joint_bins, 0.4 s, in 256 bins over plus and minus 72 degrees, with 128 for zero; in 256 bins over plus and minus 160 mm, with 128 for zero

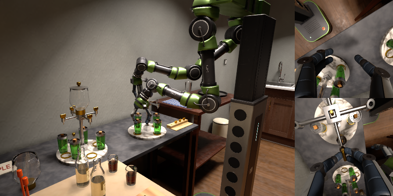R joints -52 44 61 -31 -87 -123, 517 263 288, -9 -1 -100, -98 16 9, 3, tips 0 -10 145, 12 8 147, -12 12 146. L joints 17 -16 122 -25 -74 -142, 379 361 174, 0 0 -100, 57 82 0, 53, tips 0 36 146, 12 -34 146, -12 -34 147. Torso joints 770. Base. Camera -464 1181 608, 68 -70 -23, -71 -70 2

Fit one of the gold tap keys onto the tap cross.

128 128 126 128 130 129 0 128 128 128 128 128 128 128 128 128 128 128 128 128 128 128 107 128 128 128 128 128 128 128 128 128 128 128 128 128
